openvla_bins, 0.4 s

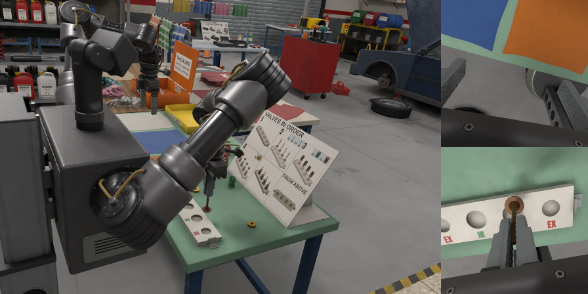R -38 139 1097, -11 91 41, 51 40 -76, 6. L -289 -162 1407, -11 91 41, 51 40 -76, 110. Base. Camera 697, 11 -91 -41

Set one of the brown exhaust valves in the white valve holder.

130 146 89 128 128 128 0 128 128 128 128 128 128 255 128 128 128
